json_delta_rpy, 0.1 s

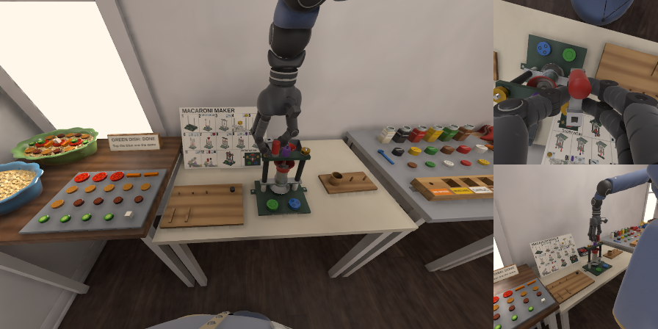R 549 -13 298, 1 2 -100, -35 94 2, 12, tips 0 -17 176, 15 17 178, -15 17 178. Head 8 42. Camera 138 7 588, 74 11 -67, 14 -99 0

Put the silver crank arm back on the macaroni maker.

{"arm": {"position": {"x": 4.2, "y": -11.2, "z": -2.7}, "rotation": {"roll": -0.2, "pitch": -0.1, "yaw": -2.8}, "grip": 0.00}}
